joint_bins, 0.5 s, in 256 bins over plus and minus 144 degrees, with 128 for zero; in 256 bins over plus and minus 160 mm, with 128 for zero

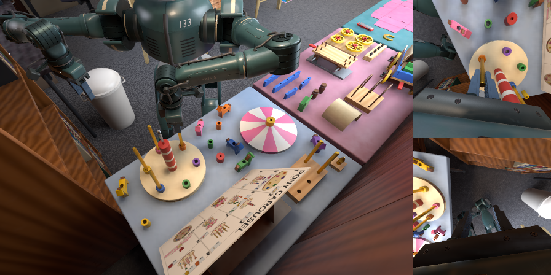R joints 111 72 -88 129 -70 103 84, 321 -278 248, 0 0 -100, -42 -91 0, 49. L joints 107 25 -102 110 103 -80 5, 388 47 169, 0 -1 -100, 98 22 0, 11. Torso joints 324. Base. Camera 813 203 750, -55 -7 -83, -8 100 -3

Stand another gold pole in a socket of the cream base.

128 128 128 128 128 128 128 114 128 128 128 128 128 128 128 58 128 128 128 128
